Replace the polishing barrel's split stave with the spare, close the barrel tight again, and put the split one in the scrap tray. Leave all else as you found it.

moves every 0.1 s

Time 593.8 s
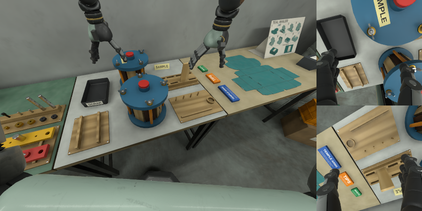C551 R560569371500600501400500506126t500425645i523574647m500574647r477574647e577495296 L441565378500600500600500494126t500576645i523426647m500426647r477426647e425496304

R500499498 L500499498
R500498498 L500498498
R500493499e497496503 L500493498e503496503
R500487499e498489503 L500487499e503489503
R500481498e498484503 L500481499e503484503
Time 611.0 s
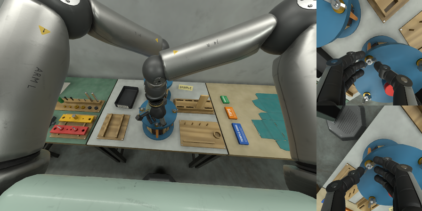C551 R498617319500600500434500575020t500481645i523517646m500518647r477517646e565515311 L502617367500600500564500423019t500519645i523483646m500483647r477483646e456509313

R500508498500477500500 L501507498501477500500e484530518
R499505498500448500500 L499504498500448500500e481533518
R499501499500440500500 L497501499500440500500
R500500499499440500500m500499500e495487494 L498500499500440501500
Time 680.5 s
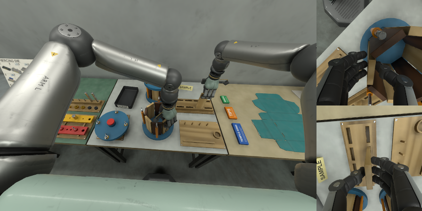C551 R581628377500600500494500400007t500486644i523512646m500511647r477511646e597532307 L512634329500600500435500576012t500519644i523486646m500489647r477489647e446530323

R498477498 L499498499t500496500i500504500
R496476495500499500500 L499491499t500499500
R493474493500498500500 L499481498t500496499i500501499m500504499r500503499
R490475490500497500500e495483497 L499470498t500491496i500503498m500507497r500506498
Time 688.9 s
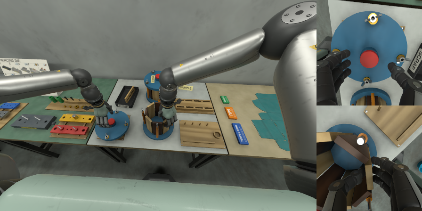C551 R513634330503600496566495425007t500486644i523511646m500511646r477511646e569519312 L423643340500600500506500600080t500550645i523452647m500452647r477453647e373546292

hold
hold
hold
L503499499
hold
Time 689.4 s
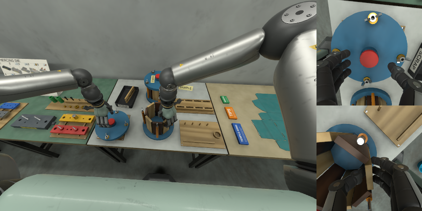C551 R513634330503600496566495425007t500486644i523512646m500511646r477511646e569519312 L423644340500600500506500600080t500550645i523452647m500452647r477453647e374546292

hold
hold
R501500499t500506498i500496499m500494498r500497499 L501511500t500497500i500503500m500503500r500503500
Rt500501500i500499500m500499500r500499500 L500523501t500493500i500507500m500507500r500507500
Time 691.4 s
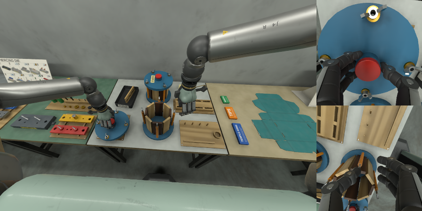C551 R535610336501600499526499403035t500473645i523525646m500525647r477525646e590507300 L423655340500600500506500600045t500529644i523478646m500467646r477477646e375551294

R541494511501524500500 Lt500466485i500515495
R539494510501523500500 Lt500466486m500525494
R530495507501517500500
R519496504501511500500
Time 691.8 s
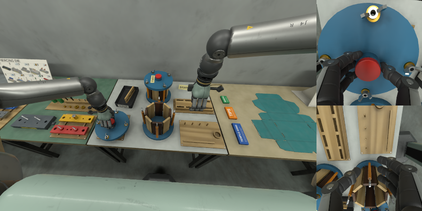C551 R549608340500600500496500400035t500473645i523525646m500525647r477525646e602509295 L423655340500600500506500600045t500530644i523478646m500467647r477477646e375551294

R508498502 Lt500468487i500514496r500516495
Lm500524494
hold
hold
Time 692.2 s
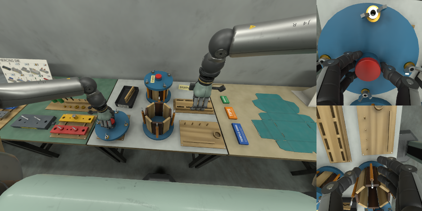C551 R550608341500600500494500400035t500473645i523525646m500525647r477525646e603509294 L423655340500600500506500600045t500530644i523478646m500467647r477477646e375551294

Lr500515495
hold
hold
hold
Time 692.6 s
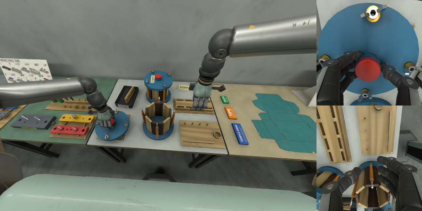C551 R550608341500600500494500400035t500473645i523525646m500525647r477525646e603509294 L423655340500600500506500600045t500530644i523478646m500467647r477477646e375551294

hold
Rt500503500i500497500m500497500r500498500 L501491499
Rt500505500i500496500m500495500r500496500 L501483499
Ri500496500m500495500 L502474500
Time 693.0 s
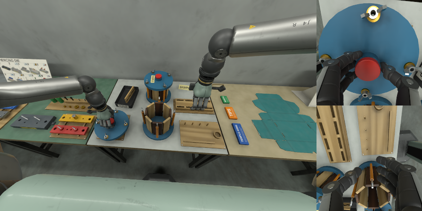C551 R550608341500600500494500400029t500475645i523523646m500522647r477523646e603509294 L423652340500600500506500600045t500529644i523478646m500466647r477477646e375550293

Rt500504500i500496500m500495500r500496500 L503463500
Rt500504500i500496500m500496500r500496500 L504455500e500479498
Rt500504499i500498500m500498499r500498500 L504451500t500469488e503468499
Rt500516494i500492498m500492497r500492498 L504451499e504465498
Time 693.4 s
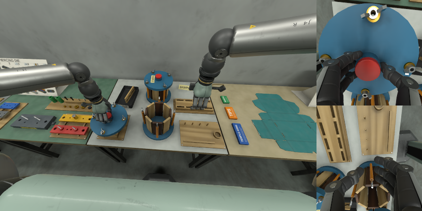C551 R550608341500600500494500400021t500480644i523519646m500518646r477519646e603509294 L424634340500600500506500600045t500530644i523478646m500466647r477477646e374541292

Rt500502500i500498500m500499500r500498500 L504450500e505465497
Rt500508498i500496499m500496499r500496499 L504449499e507463496
Rt500495503i500502501m500503502r500502501 L505450499e508466496
Rm500502501 L511452500e511467498
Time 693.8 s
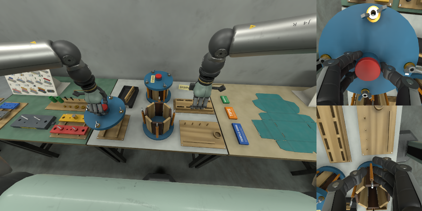C551 R550608341500600500494500400012t500486643i523516646m500515646r477516646e603509294 L425617340500600500506500600045t500530644i523478646m500466647r477477646e375527289

R502499498t500495502 L520458500e517468504
L534472500e524475514
L546486501e529484523
L552494502e532490527
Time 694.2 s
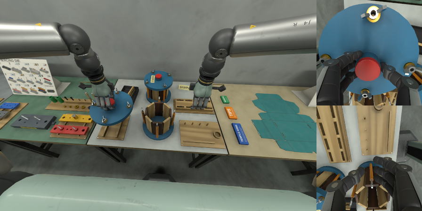C551 R551608341500600500494500400018t500482645i523517646m500517647r477517646e603509294 L438606341499600500506500600045t500530644i523478646m500466647r477477646e384517294

L552496502500500499500e535491526
L551497500e536493525
L550496500e538494524
L551495500t500470489i500513496r500514496e541496523
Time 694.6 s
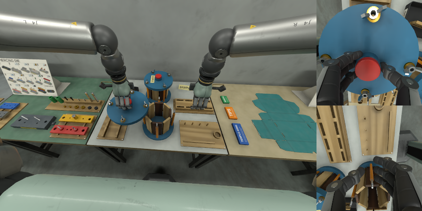C551 R550608340500600500494500400018t500482645i523517646m500517647r477517646e603509294 L463606341500600500506500600045t500530644i523478646m500466647r477477646e399513304

L551495501e542497521
L551496501e542497518
L550496501e543498516
L547496500500499500500e542500513
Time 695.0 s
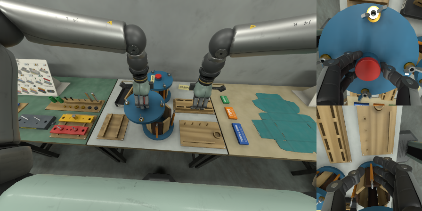C551 R550608340500600500494500400018t500481645i523517646m500517647r477517646e603509294 L484606342500600500506500600045t500530644i523478646m500466647r477477646e417512312

L543496500e539500510
L535498500t500471489m500523494e532502508
L524500500e523503506
L515504499i500512496e516504504
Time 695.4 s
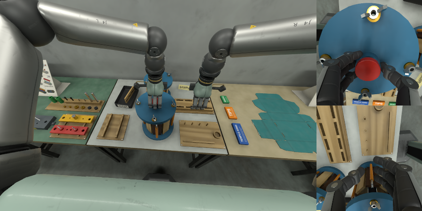C551 R550608340500600500494500400018t500481645i523517646m500517647r477517646e602509294 L498607343499600500505500600045t500530644i523478646m500466647r477477646e431513316

L511505499e512505503
L505502499e506504502
Le502501501
hold
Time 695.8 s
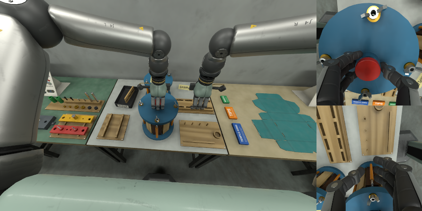C551 R550608340500600500494500400018t500481645i523517646m500517647r477517646e602509294 L501609343500600500505500600045t500530644i523478646m500466647r477477646e434515317

hold
hold
hold
R498499499
L498496498
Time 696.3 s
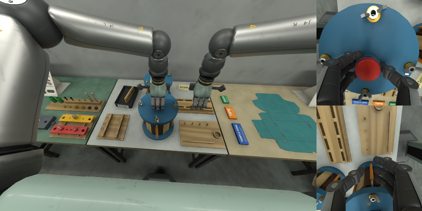C551 R550608341500600500494500400018t500481645i523517646m500517647r477517646e602509294 L501609343500600500505500600045t500530644i523478646m500466647r477477646e434515317

hold
hold
hold
L499496499500500499500
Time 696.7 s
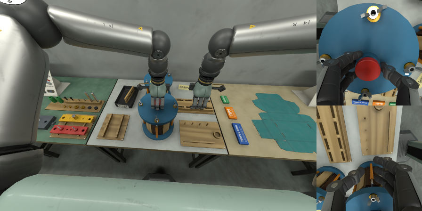C551 R550608341500600500494500400018t500481645i523517646m500517647r477517646e602509294 L500609343500600500505500600045t500530644i523478646m500466647r477477646e434515317

L499497500499500499500
L499498499
L499498499
L499500498
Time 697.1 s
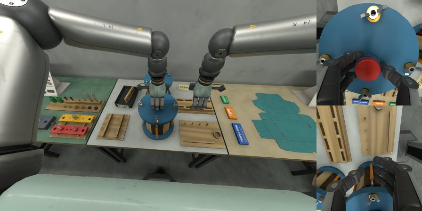C551 R550608341500600500494500400018t500481645i523517646m500517647r477517646e602509294 L500610343500600499505501600045t500530644i523478646m500466647r477477646e434516317

L499503498
L499505498
L499505499
L500505499
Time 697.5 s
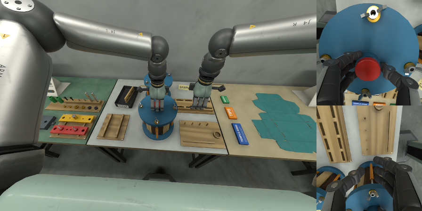C551 R550608341500600500494500400018t500481645i523517646m500517647r477517646e602509294 L500614343500600499505501600045t500530644i523478646m500466647r477477646e434518318

L500506498
L500507498e504505502
L499509498e504505502
L499509498e503506503
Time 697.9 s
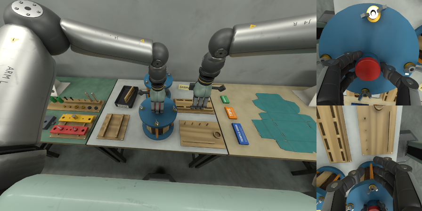C551 R550608341500600500494500400018t500481645i523517646m500517647r477517646e602509294 L500619343500600499505501600045t500530644i523478646m500466647r477477646e434520319

L499507498e503506503
R499499498 L499502499e503505502
L499498499e502501500
Le502500500
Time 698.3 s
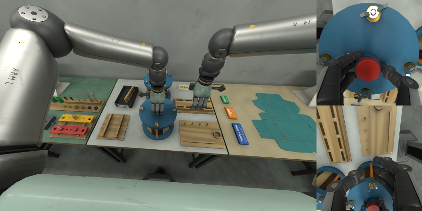C551 R550608340500600500494500400018t500481645i523517646m500517647r477517646e602509294 L500621343500600499505501600045t500530644i523478646m500466647r477477646e435522320

L499496498
L499499498t500478493i500509497m500517496r500511497
Lt500492498i500503499m500506499r500504499
L499497499t500501500i500499500m500499500r500499500
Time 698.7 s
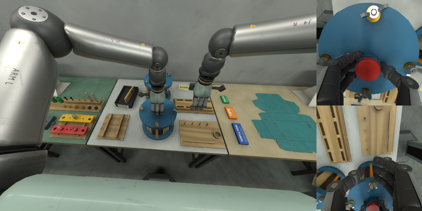C551 R550608341500600500494500400018t500481645i523517646m500517647r477517646e602509294 L500622343500600499505501600047t500531645i523477646m500466647r477476646e435522320

hold
L499497499i500499500m500499500r500499500
L499497499t500501500i500499500r500499500
L499496499t500502500i500497500m500497500r500497500
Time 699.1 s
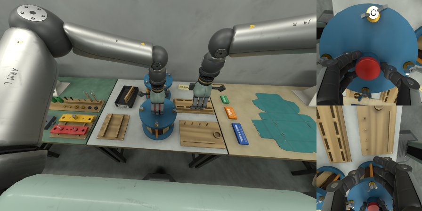C551 R550608341500600500494500400018t500481645i523517646m500517647r477517646e602509294 L500621343500600499505501600050t500532645i523475646m500464647r477474647e435521320

L499489499t500507500i500491500m500493500r500491500
R498499499 L499481498t500508500i500486500r500486500
R490500498500501500500 L494474498501500500500t500506500i500490500m500496500r500491500
R479501498 L487473498t500502500m500500499
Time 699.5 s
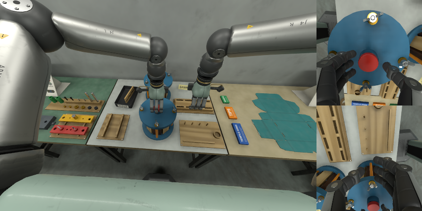C551 R548608341500600500494500400018t500481645i523517646m500517647r477517646e601509295 L499614343500600500505500600062t500538645i523465646m500458647r477464647e433518318

R467502498e476499514 L474482498m500502500e480488492
R460503498500501500500e470499516 L463496498500501500500m500503500
R458504497 L458502498m500503500
R461504498501501500500 L460503498m500503500
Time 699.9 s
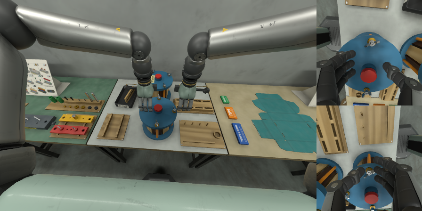C551 R531610340500600500493500400018t500481645i523517646m500517647r477517646e591509301 L484610343501600500506500600060t500539645i523463646m500461647r477463647e421514315

R469503498501501500500 L469502497
R480501497 L480501497
R492500498 L491500498500501501500
L498499499
